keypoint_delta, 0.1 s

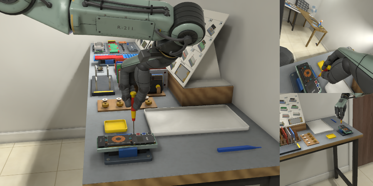R -14 286 697, -8 99 9, -61 -12 78, 0, tips 21 45 148, 31 67 150, 8 62 149, -14 50 69. Base. Camera 425, 0 35 94, 100 0 0

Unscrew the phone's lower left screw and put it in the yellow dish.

R497496498498500504508501500t501506498i499494498m500501500r500500500
